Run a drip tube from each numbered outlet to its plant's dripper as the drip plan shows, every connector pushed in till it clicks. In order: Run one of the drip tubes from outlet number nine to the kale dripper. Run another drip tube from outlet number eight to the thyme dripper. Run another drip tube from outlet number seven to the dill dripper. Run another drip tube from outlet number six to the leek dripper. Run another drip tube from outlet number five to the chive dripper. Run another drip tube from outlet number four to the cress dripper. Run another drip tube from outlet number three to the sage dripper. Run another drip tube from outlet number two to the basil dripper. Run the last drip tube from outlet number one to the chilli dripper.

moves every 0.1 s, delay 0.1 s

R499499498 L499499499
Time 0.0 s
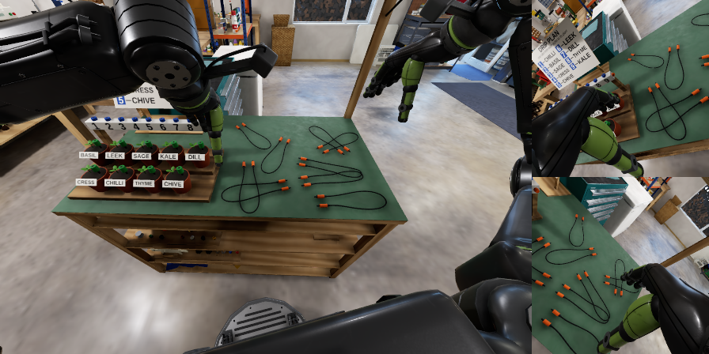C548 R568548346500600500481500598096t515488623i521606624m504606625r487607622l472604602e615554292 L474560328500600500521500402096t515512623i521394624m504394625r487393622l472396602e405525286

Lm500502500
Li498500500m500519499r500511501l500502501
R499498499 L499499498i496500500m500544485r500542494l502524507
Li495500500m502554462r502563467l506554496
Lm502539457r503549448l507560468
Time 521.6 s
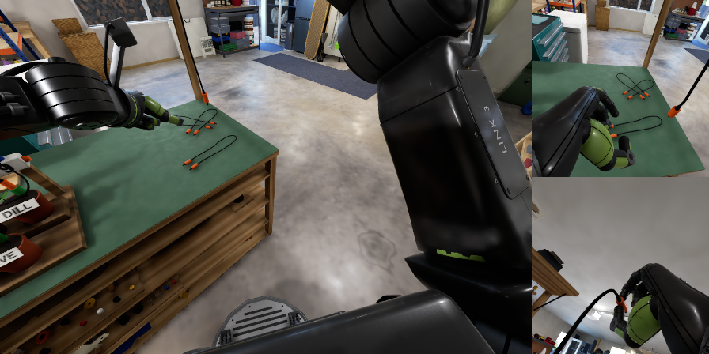C548 R469441386481500598500400500002t518534606i518557608m507545562r490543556l478542551e534508307 L443558351544571555578500438020t517478607i517428607m506457574r490460566l479461559e382525262

hold
hold
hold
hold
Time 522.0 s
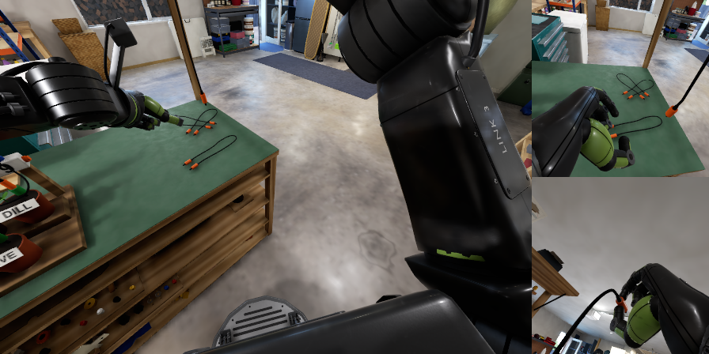C548 R469441386481500598500400500002t518534606i518557608m507545562r490543556l478542551e534508307 L443558351544571555578500438020t517478607i517428607m506457574r490460566l479461559e382525262

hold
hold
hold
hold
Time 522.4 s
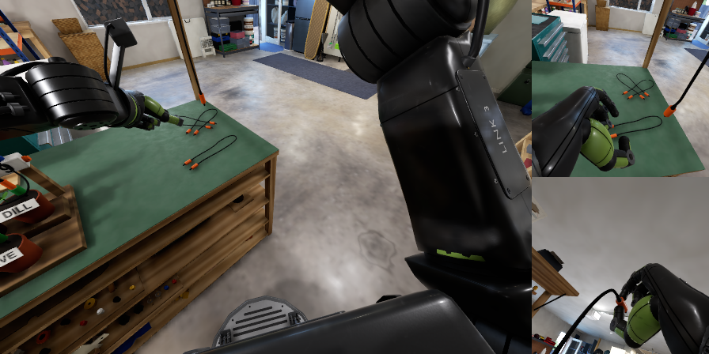C548 R469441386481500598500400500002t518534606i518557608m507545562r490543556l478542551e534508307 L443558351544571555578500438020t517478607i517428607m506457574r490460566l479461559e382525262

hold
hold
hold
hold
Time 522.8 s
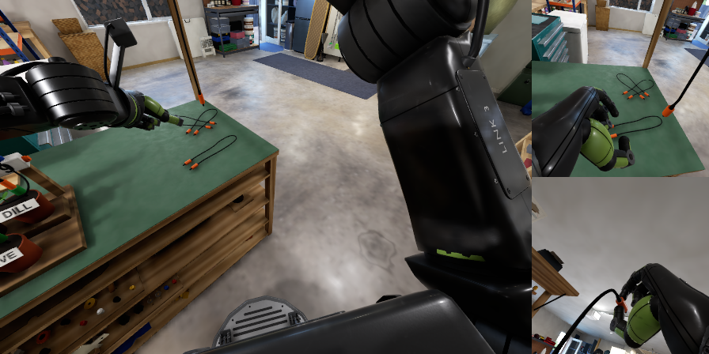C548 R469441386481500598500400500002t518534606i518557608m507545562r490543556l478542551e534508307 L443558351544571555578500438020t517478607i517428607m506457574r490460566l479461559e382525262

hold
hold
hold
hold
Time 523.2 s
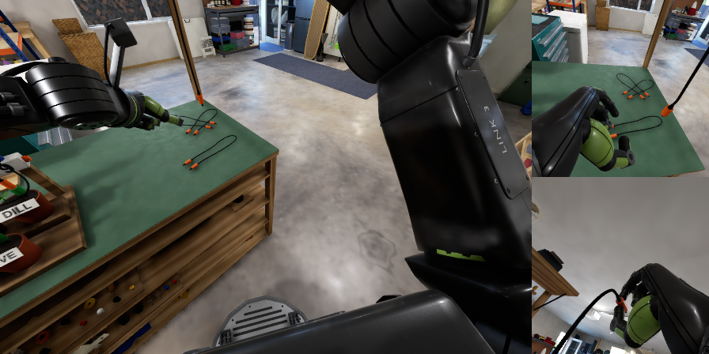C548 R469441386481500598500400500002t518534606i518557608m507545562r490543556l478542551e534508307 L443558351544571555578500438020t517478607i517428607m506457574r490460566l479461559e382525262

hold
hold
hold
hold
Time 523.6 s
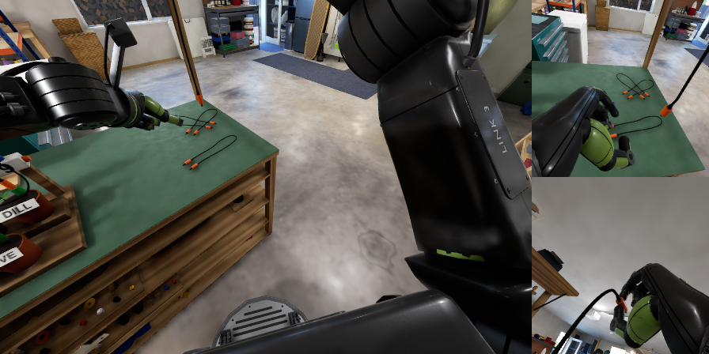C548 R469441386481500598500400500002t518534606i518557608m507545562r490543556l478542551e534508307 L443558351544571555578500438020t517478607i517428607m506457574r490460566l479461559e382525262

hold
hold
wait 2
L508498511508500501500
L515496523515501502500
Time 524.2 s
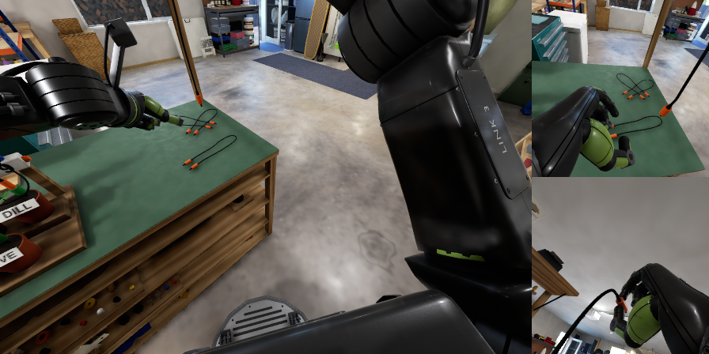C548 R469441386481500598500400500002t518534606i518557608m507545562r490543556l478542551e534508307 L443558352543570556578501438020t517478607i517428607m506457574r490460566l479461559e382525262

L519497527518502503500
L518497525517501502500
L511497514511501501500
L504497504
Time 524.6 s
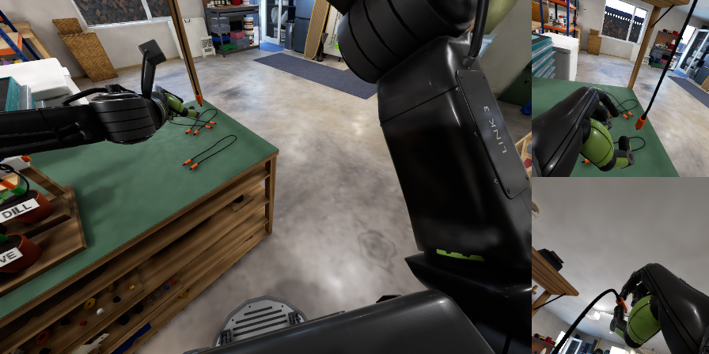C548 R469441386481500598500400500002t518534606i518557608m507545562r490543556l478542551e534508307 L450557364543556571577519439020t517478607i517428607m506457574r490460566l479461559e387529270

hold
hold
hold
hold
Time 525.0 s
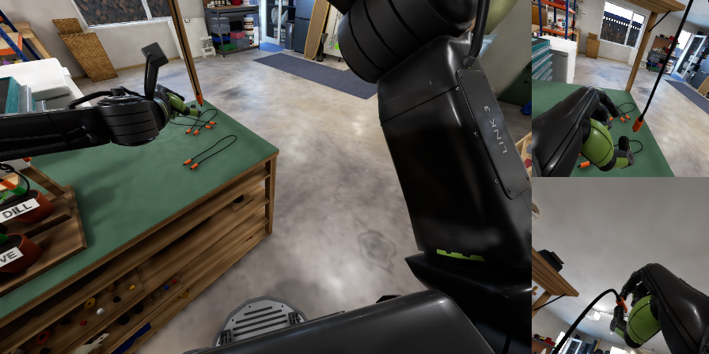C548 R469441386481500598500400500002t518534606i518557608m507545562r490543556l478542551e534508307 L450556364543555572576520439020t517478607i517428607m506457574r490460566l479461559e387530271

L502500499
L503500499
hold
hold
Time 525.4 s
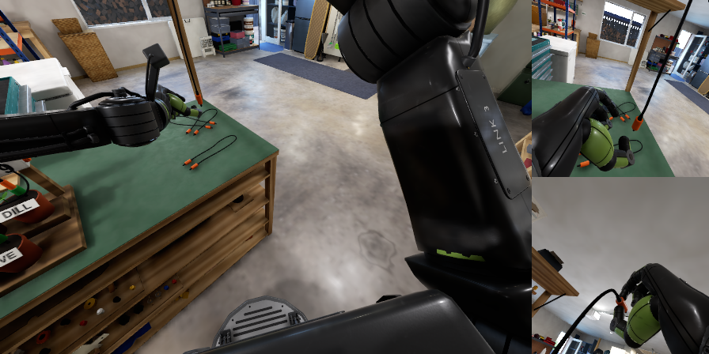C548 R469441386481500598500400500002t518534606i518557608m507545562r490543556l478542551e534508307 L451557364543555572576520439020t517478607i517428607m506457574r490460566l479461559e387530271

hold
L508497507498500501500e510493508
L514496515497499501500e517491515
L514496514e515493513
L510497509e510498509
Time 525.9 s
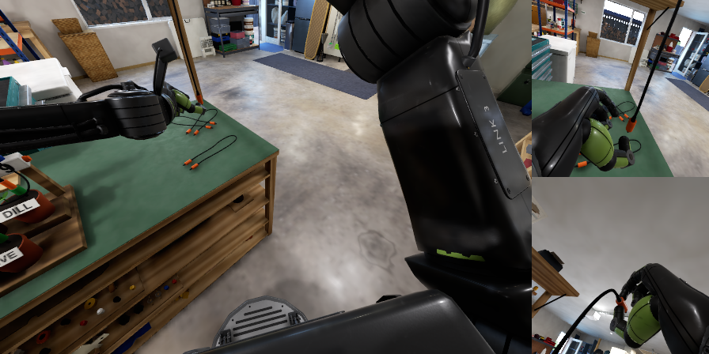C548 R469441386480500598500400500002t518534606i518557608m507545562r490543556l478542551e534508307 L454556367542557570577519439020t517478607i517428607m506457574r490460566l479461559e391528275

L505497504500500500500
hold
hold
hold
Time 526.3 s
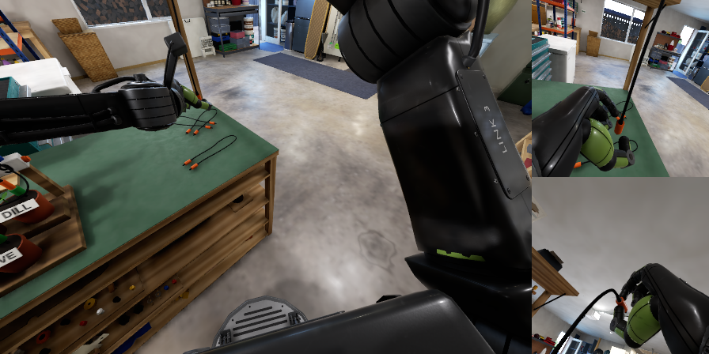C548 R469441386480500598500400500002t518534606i518557608m507545562r490543556l478542551e534508307 L456556370542558570577519439020t517478607i517428607m506457574r490460566l479461559e394527277

hold
L501499499
Lt500495500i500505500
L501500499
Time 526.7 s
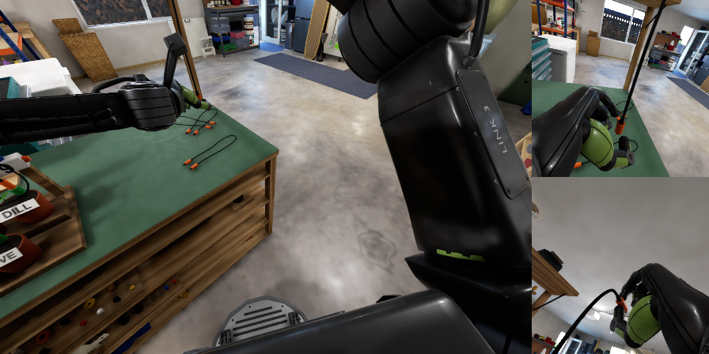C548 R469441386481500598500400500002t518534606i518557608m507545562r490543556l478542551e534508307 L456556370542558570577519439020t517477607i517429607m506457574r490460566l479461559e394527277

L501500500i500505500
Li500505500
Lt500499500i500505500
Lt500498500i500505500
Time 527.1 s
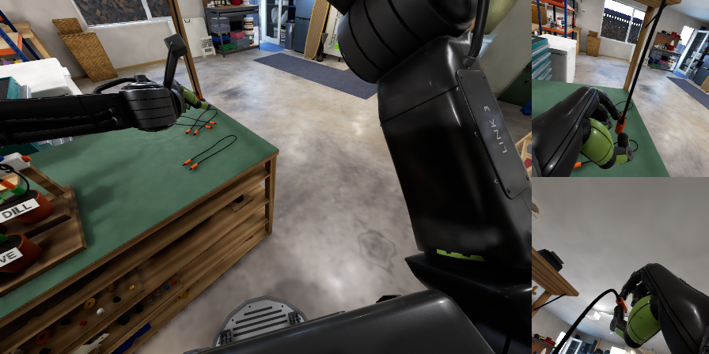C548 R469441386481500598500400500002t518534606i518557608m507545562r490543556l478542551e534508307 L456556370542558570577519439011t517473607i518435608m506457574r490460566l479461559e394528277

Lt500497500i500505500
Lt500496500i500505500
Lt501496500i501505500
Lt501496500i501505500
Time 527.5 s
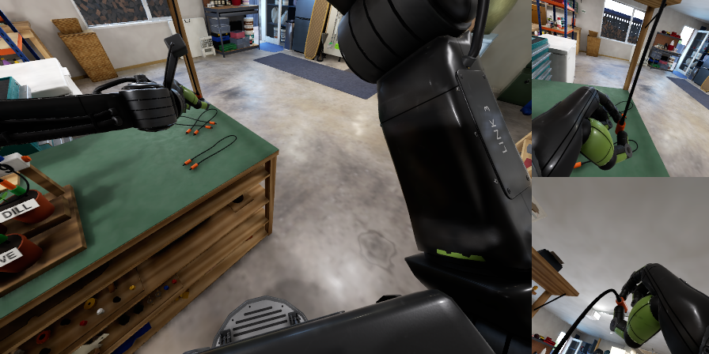C548 R469441386481500598500400500002t518534606i518557608m507545562r490543556l478542551e534508307 L456556370542558570577519439004t517468607i518442608m506457574r490460566l479461559e394528277

Li501505500
Lt500499498i500502498r500500499
Lt500496496i501504496m500500498r500500497l500500498
Lt500493495i501506495m500500497
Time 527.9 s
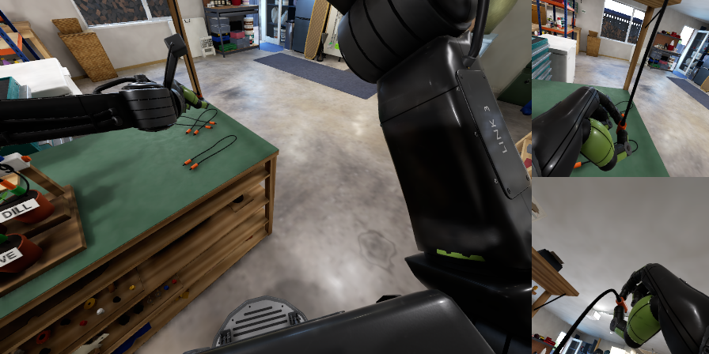C548 R469441386481500598500400500002t518534606i518557608m507545562r490543556l478542551e534508307 L456556370542558570577519439003t518468607i519444608m506457574r490460566l479461559e394528277

Rt501506498i502492495 Lt500494497m500500497r500500497l501500497
Lt500493497i501509496m500500497r500500497
Lm500500497r500500497l501499498
L501499498m500500497r500500497l500500498
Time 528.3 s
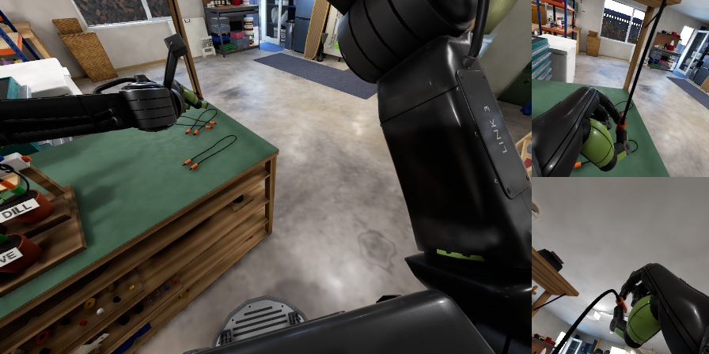C548 R469441386481500598500400500002t518534606i519557607m507545562r490543556l478542551e534508307 L456556370542558570577519439002t518467607i518443608m506457569r490460561l479460555e394528277

hold
Lt501493496i502509495m500500497r500499497l500500498
hold
Lm500500497r500499498l500499498
Lt500495497i501507496
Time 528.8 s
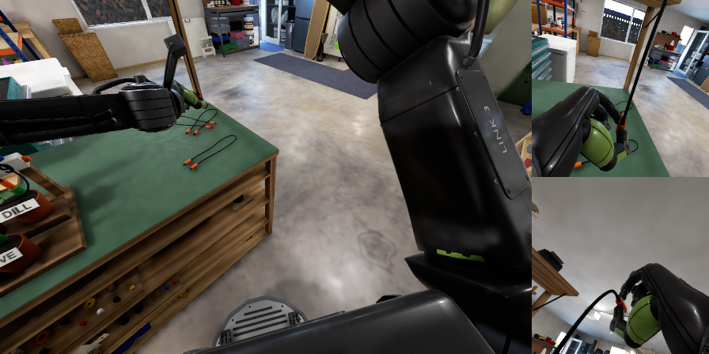C548 R469441386481500598500400500002t518534606i519557607m507545562r490543556l478542551e534508307 L456556370542558570577519439002t518467607i519443608m506457566r490459558l479460553e394528277

Lt500498499i500502499m500500501r500500501l500500501
Lt500501500i500499500
Lt500504500i500497500
Lt500506500i500495500
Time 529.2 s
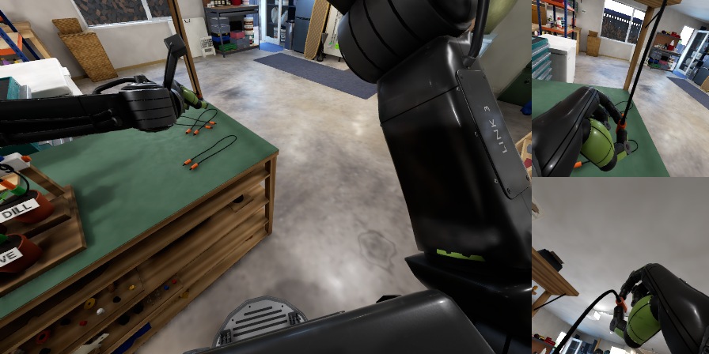C548 R469441386481500598500400500002t518534606i519557607m507545562r490543556l478542551e534508307 L456556370542558570577519439002t518467607i519443609m506457565r490459558l478460553e394528277

Lt500507501i499492499m500500504r500500502l500500502
Lt500502500m500500506r500502503l500500503
Lt500499500i499497500m500500506r500502503l500500503
Lt500498499m500500504r500500502l500500503
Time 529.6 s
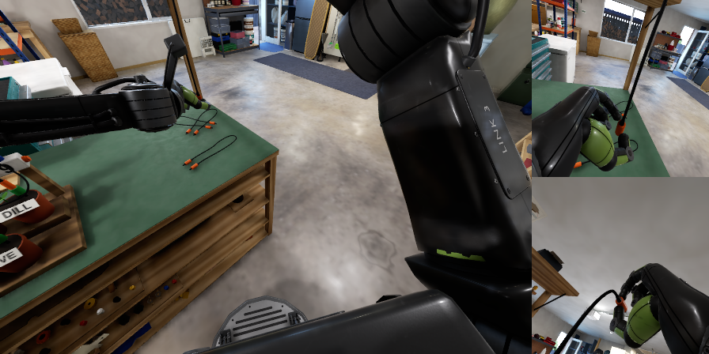C548 R469441386481500598500400500002t518534606i519557607m507545562r490543556l478542551e534508307 L456556370542558570577519439013t518474607i518435608m506457569r490460561l478460555e394528277

Lr500500502
Lm500500501r500500502
Lr500500502l501500501
Lr500499503l501501502
Lm500499501r500499501l500501501
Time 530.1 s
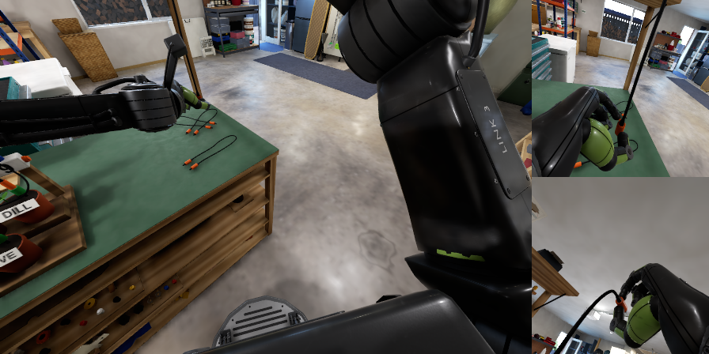C548 R469441386481500598500400500002t518534606i519557607m507545562r490543556l478542551e534508307 L456556370542558570577519439011t518472606i517434608m506457573r490461564l479460558e394528277

Lr500499501l500501501
Lt500495500i501506499
L501499500
L502500500i501505500
Li500505500
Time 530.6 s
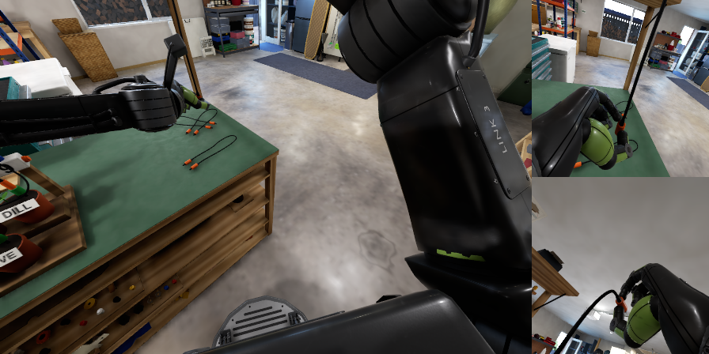C548 R469441386481500598500400500002t518534606i519557607m507545562r490543556l478542551e534508307 L456556370542558570577519439006t518468606i518439607m506456574r490460566l479461560e394528277

Lt500499500i500505500
L501499499t500501500i500501500
Lt500499498i500502498m500500499r500500499l500500499
Lt501495497i501504497m500500497r500500497l501500497
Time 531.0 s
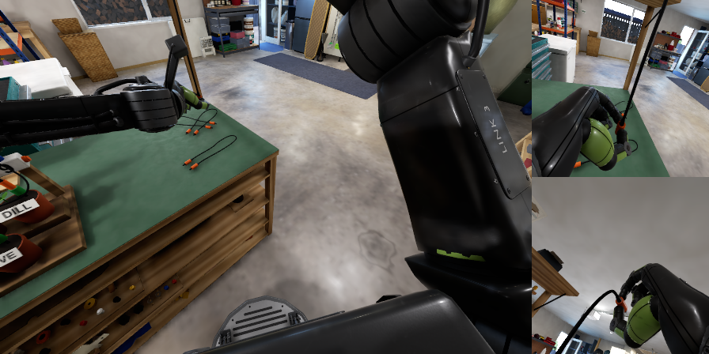C548 R469441386481500598500400500002t518534606i519557607m507545562r490543556l478542551e534508307 L456556370542558570577519439004t518468607i518442608m506456574r490460566l479461560e394528277

Lt501493497i501506497
Lm500500497r500500497l501499497
Lt500493497i501508497m500500497r499500497l501500497
Lm500500497l500500498
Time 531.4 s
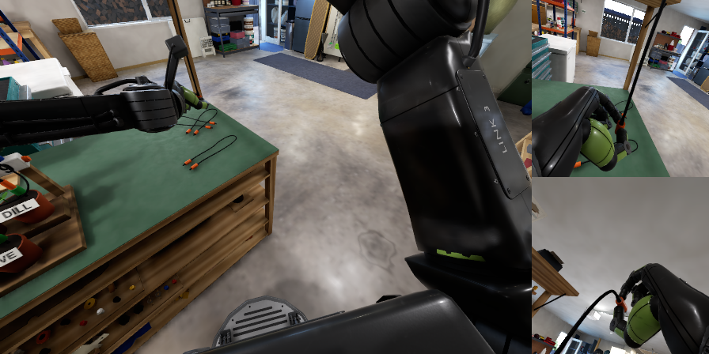C548 R469441386481500598500400500002t518534606i519557607m507545562r490543556l478542551e534508307 L456556370542558570577519439002t518466606i518442608m507456571r491460563l479461557e394528277

Lt500495498i501506497m500500497r500500497l500500498
Lt500497499i501504498m500500497l500500498
Lt500498499i501503498
Lt500499500i500501500m500500501r500500501l500500501
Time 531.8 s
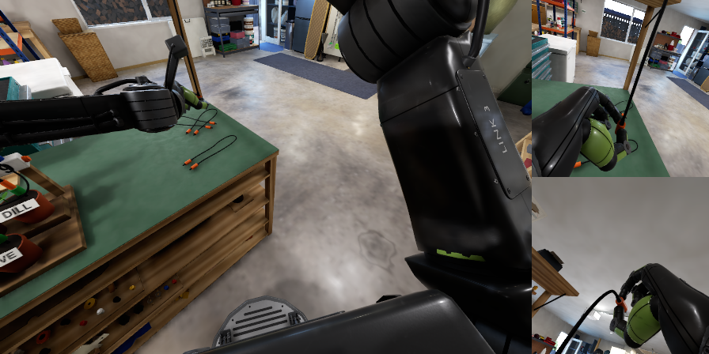C548 R469441386481500598500400500002t518534606i519557607m507545562r490543556l478542551e534508307 L456556370542558570577519439002t518466606i518443608m507456567r490460559l479461554e394528277

Lt500501500i500499500m500500502
Lt500504501i499497500
Lt500506501i499495499
Lt500506500i499493499m500500502r500500502l500500502
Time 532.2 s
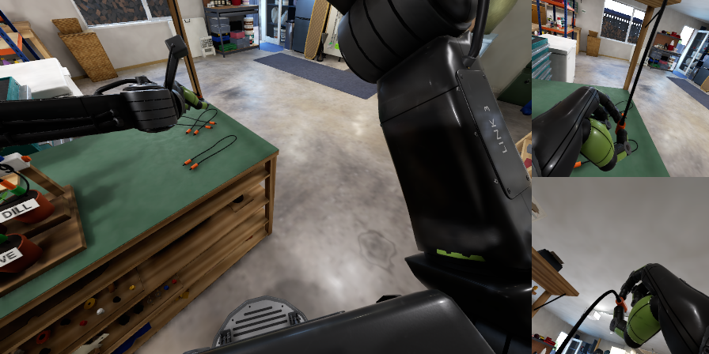C548 R469441386481500598500400500002t518534606i519557607m507545562r490543556l478542551e534508307 L456556370542558570577519439005t518468607i518441608m507456568r490460560l479461555e394528277

Lt500502499r499499503l500500504
Lt500499499m500500505r499499503
Lr500500502
Lr500500502l501500501
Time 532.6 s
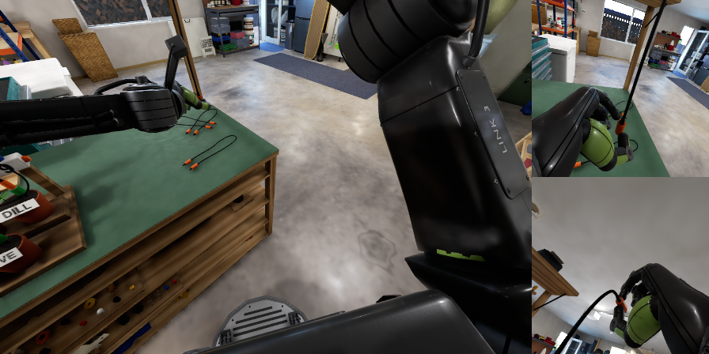C548 R469441386481500598500400500002t518534606i519557607m507545562r490543556l478542551e534508307 L456556370542558570577519439012t518472606i517434608m507456571r490459563l478461558e394528277

Li500501500r500500502l501500501
Lr500500502
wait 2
L502500500t500495500i501505500
L502501501
Rt502507497 L501501500i501505500
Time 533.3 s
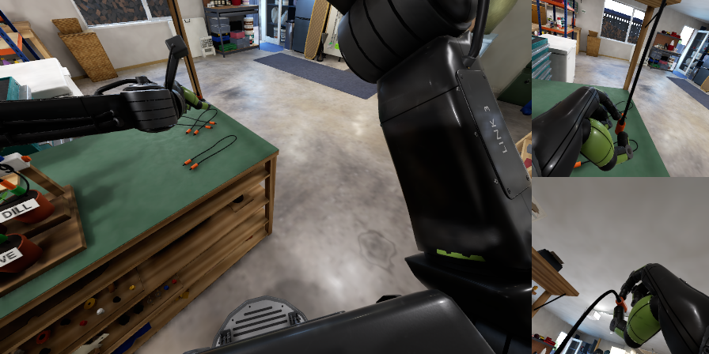C548 R469441386481500598500400500002t518534606i519557607m507545562r490543556l478542551e534508307 L456557371542558570577519439007t518469606i518437608m507456574r490460566l479461559e394528278

L501500499i500505500
Lt500499500i500505500
Lt500502500i500501500
Lt500498498i500502498m500500499r500500498l500500499
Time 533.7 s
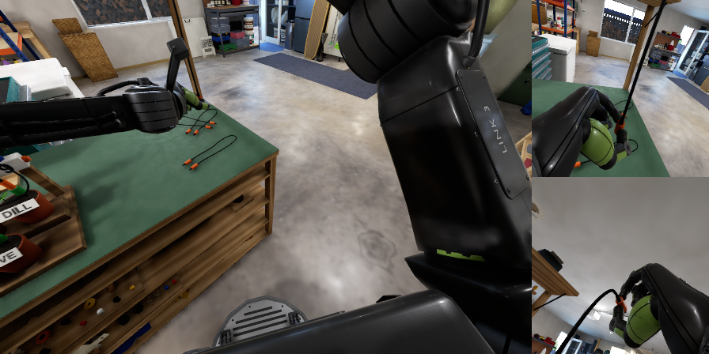C548 R469441386481500598500400500002t519534606i519557607m507545562r490543556l478542551e534508307 L456557371542558570577519439003t518467607i518442608m507456574r490460566l479461559e394528278

Lt501494496i501505496m500500497r500500497l500500497
Lt501493497r500500497
Li501507497m500500497r500500497l501500497
Lt500493497m500500497r500500497
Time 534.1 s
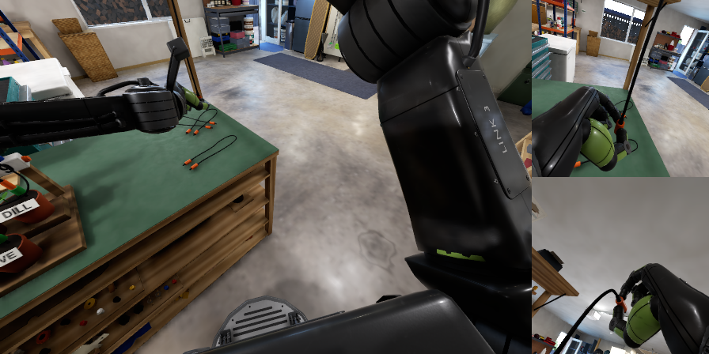C548 R469441386481500598500400500002t519534606i519557607m507545562r490543556l478542551e534508307 L456557371542558570577519439002t518466605i518442607m507456571r490460563l479461557e394528278

Lm500500497r500500497l501499498
Li501508496m500500497r500500497l500499498
R502503498
R503520499 Lm500500497r500499497l500500498
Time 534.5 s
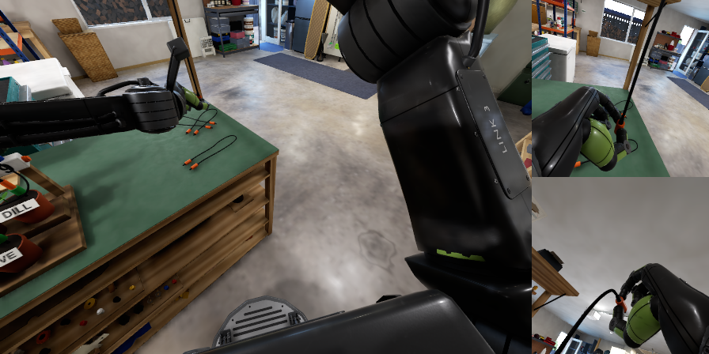C548 R469441386481500598500400500002t519534606i519557607m507545562r490543556l478542551e534508307 L456557371542558570577519439002t518466606i518442608m507456567r490460559l479460554e394528278

R505539501499500501500
R512546504495499503500e528522519 Lm500500497l500499498
R519544507491498505500e530520515
R526539510488498507500e528519513 Lm500499498r499499499
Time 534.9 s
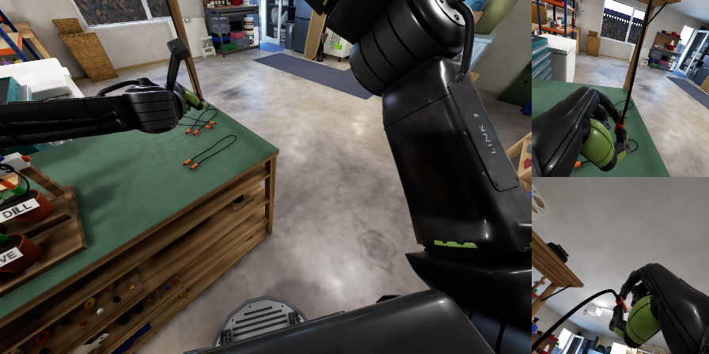C548 R471455387480503598502400503002t519534606i519557607m507545562r490543556l478542551e543515313 L456557371542558570577519439002t518466606i518442608m507456564r490459557l479459552e394528278

R530536511486498508500e528518510
R531535512485497508500e527517508
R531535513485497509500e527517506 L501497500499499500500
R531535513484498509500 L500483508497494499500
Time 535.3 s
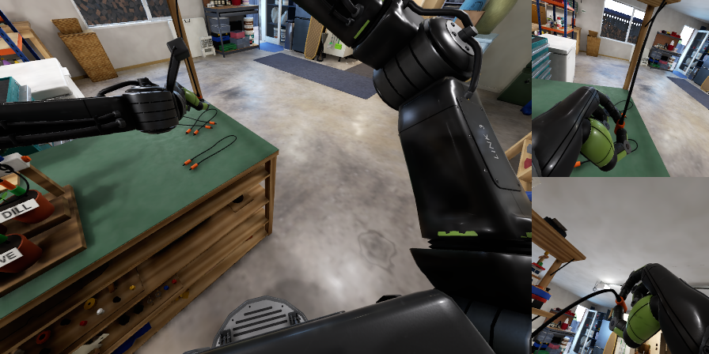C548 R482473392475519595513403523002t519534606i519557607m507545562r490543556l478542551e556523318 L456557371542558570577519439002t518466606i518442608m507455562r490458556l478459551e394528278

R531535513484498508500 L501470515494489498500
R531535513485497509500 L502464517492486498500e531477513
R532535513485498509500 L502463517492486497500e535477513
R531534513485498508500 L501463518493486497500e537480513
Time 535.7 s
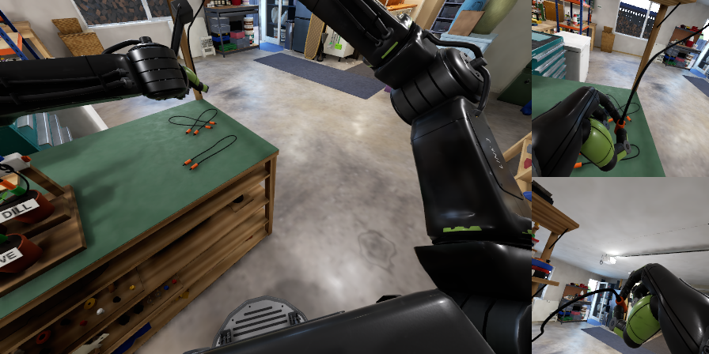C548 R495490398467536587525414545002t519534606i519557607m507545562r490543556l478542551e568531319 L456547376534562571585512449002t518466606i518442608m507455562r490458556l478459551e402522281

R527531512486498508500 L500466516493487498500
R516520507491498505500 L500479509495492499500
R505506501 L499492502499497499500
L497498498
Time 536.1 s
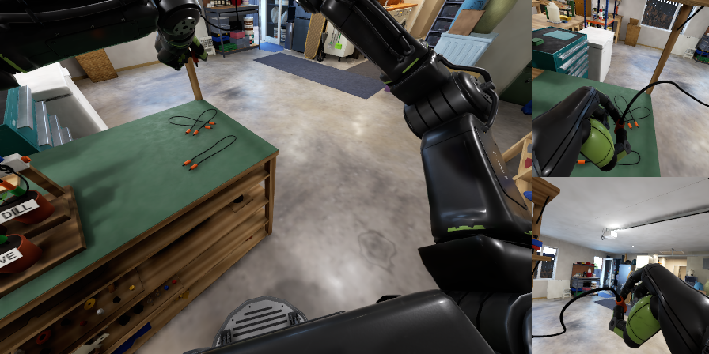C548 R506504402460548578532427561002t519534606i519557607m507545562r490543556l478542551e575538318 L456535383524569569593504464002t518466606i518442608m507455562r490458556l478459551e415515285

hold
hold
hold
R500499499
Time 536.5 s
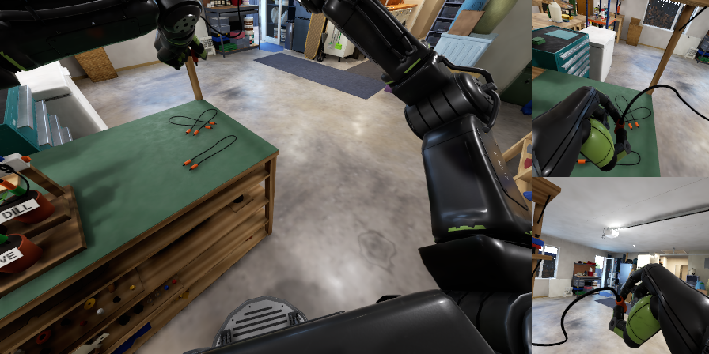C548 R506504402460548578532427561002t519534606i519557607m507545562r490543556l478542551e576538319 L455534383524568569593504464002t518466606i518442608m507455562r490458556l478459551e416515285

R499498499 L499500499
hold
hold
hold
